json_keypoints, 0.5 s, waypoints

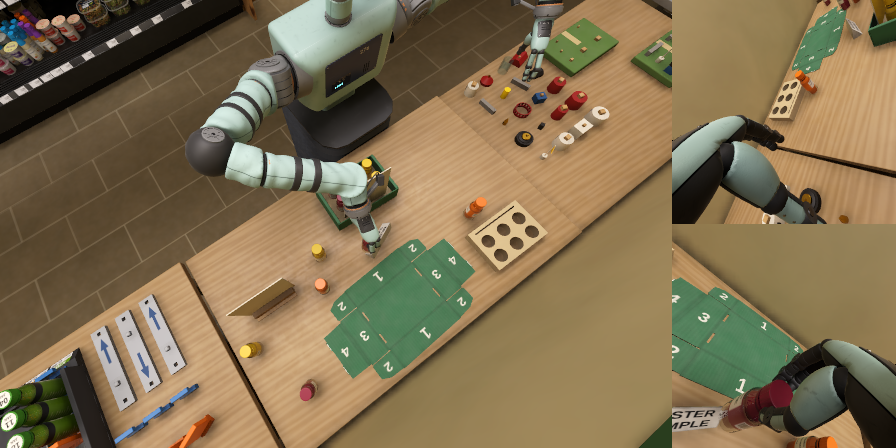R 514 -242 174, 1 1 -100, 97 -25 0, 23, tips 13 20 104, 18 55 106, 3 54 105. L 373 421 242, 1 0 -100, -82 57 -1, 81, tips 13 10 103, 18 -89 104, 3 -90 105. Base. Camera 670 -405 956, -30 14 -95, 58 81 -6
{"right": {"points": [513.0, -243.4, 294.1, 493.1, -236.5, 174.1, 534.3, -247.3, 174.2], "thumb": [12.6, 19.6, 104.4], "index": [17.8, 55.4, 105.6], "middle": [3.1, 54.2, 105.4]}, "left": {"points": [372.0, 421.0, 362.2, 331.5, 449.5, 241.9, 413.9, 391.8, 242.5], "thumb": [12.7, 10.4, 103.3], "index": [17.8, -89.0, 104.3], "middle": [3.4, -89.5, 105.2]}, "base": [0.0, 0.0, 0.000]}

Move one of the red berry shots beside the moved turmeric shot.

{"right": {"points": [527.8, -343.4, 256.5, 515.1, -339.1, 136.5, 542.1, -346.2, 136.6], "thumb": [13.7, 36.2, 100.3], "index": [17.1, 45.2, 102.6], "middle": [3.6, 48.8, 103.3]}, "left": {"points": [371.7, 420.3, 362.6, 331.1, 448.9, 242.3, 413.5, 391.2, 242.9]}, "base": [0.0, 0.1, 0.000]}
